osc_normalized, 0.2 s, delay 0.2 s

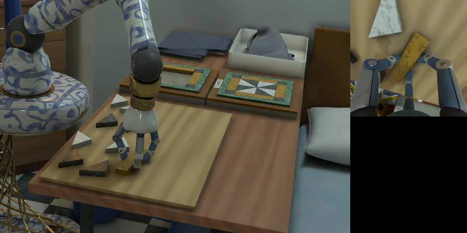R 480 -255 29, -7 2 -100, 98 -16 -7, 41, tips 0 -29 147, 24 15 146, -24 15 146. Base. Camera 831 -1498 723, -19 90 -40, 97 24 7

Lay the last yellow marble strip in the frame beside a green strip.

[0.000, 0.000, 0.054, 0.000, 0.000, 0.000, 0.68, 0.000, 0.000, 0.000, 0.003, -0.003, 0.006, -0.006, -0.002, 0.008, 0.000, 0.000, 0.000]
